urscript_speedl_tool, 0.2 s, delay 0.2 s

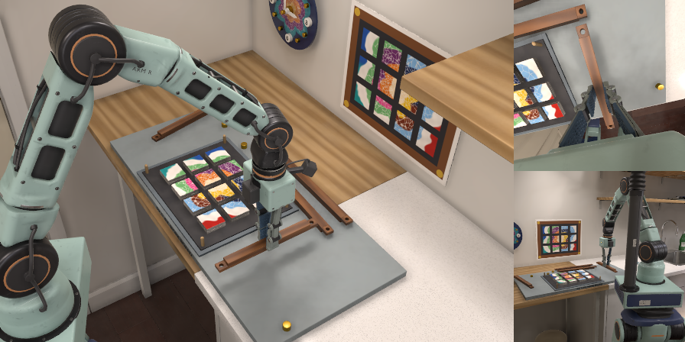R 23 904 837, 0 100 0, 53 0 -85, 19. Base. Camera 1000, 0 65 76, 100 0 0

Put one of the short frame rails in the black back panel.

speedl(in_tool([0.020, -0.199, -0.001, -0.01, 0.00, -0.04]), a=5)
rq_move(238)
set_base([0.000, 0.000, 0.00])
